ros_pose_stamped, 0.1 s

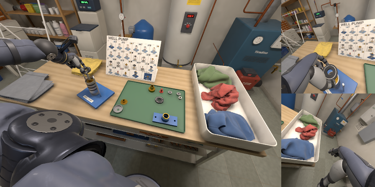R 516 -325 274, 0 0 -100, 100 0 0, 96, tips 15 -12 123, 21 106 124, 4 106 125, -13 107 122, -28 104 102. L 354 610 222, 33 -18 -93, -47 -88 0, 34, tips 15 -13 124, 16 -80 126, 6 -45 63, -10 -43 56, -22 -42 51. Base. Head 36 47. Camera 115 47 585, 55 40 -73, 59 -81 0
right_pose: {position: {x: 0.5163, y: -0.3251, z: 0.2738}, orientation: {x: -0.707, y: -0.707, z: 0.000, w: 0.001}}
right_gripper: {position: 0.0960}
right_thumb: {thumb_x: 0.0149, thumb_y: -0.0120, thumb_z: 0.1231}
right_index: {index_x: 0.0211, index_y: 0.1056, index_z: 0.1242}
right_middle: {middle_x: 0.0039, middle_y: 0.1063, middle_z: 0.1253}
right_ring: {ring_x: -0.0125, ring_y: 0.1067, ring_z: 0.1216}
right_little: {little_x: -0.0282, little_y: 0.1043, little_z: 0.1022}
left_pose: {position: {x: 0.3545, y: 0.6099, z: 0.2224}, orientation: {x: 0.952, y: -0.240, z: 0.185, w: 0.047}}
left_gripper: {position: 0.0339}
left_thumb: {thumb_x: 0.0152, thumb_y: -0.0134, thumb_z: 0.1242}
left_index: {index_x: 0.0156, index_y: -0.0799, index_z: 0.1256}
left_middle: {middle_x: 0.0065, middle_y: -0.0447, middle_z: 0.0630}
left_ring: {ring_x: -0.0099, ring_y: -0.0430, ring_z: 0.0559}
left_little: {little_x: -0.0218, little_y: -0.0418, little_z: 0.0507}
base: {forward: 0.0000, left: 0.0000, turn_left: 0.000}
head: {pan: 0.627, tilt: 0.822}

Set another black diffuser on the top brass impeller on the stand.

right_pose: {position: {x: 0.5164, y: -0.3252, z: 0.2738}, orientation: {x: -0.707, y: -0.707, z: 0.000, w: 0.001}}
left_pose: {position: {x: 0.3537, y: 0.6093, z: 0.2102}, orientation: {x: 0.952, y: -0.241, z: 0.185, w: 0.047}}
left_gripper: {position: 0.0185}
left_thumb: {thumb_x: 0.0158, thumb_y: -0.0288, thumb_z: 0.1224}
left_index: {index_x: 0.0160, index_y: -0.0653, index_z: 0.1237}
left_middle: {middle_x: 0.0065, middle_y: -0.0448, middle_z: 0.0629}
left_ring: {ring_x: -0.0100, ring_y: -0.0432, ring_z: 0.0558}
left_little: {little_x: -0.0211, little_y: -0.0410, little_z: 0.0514}
head: {pan: 0.626, tilt: 0.822}
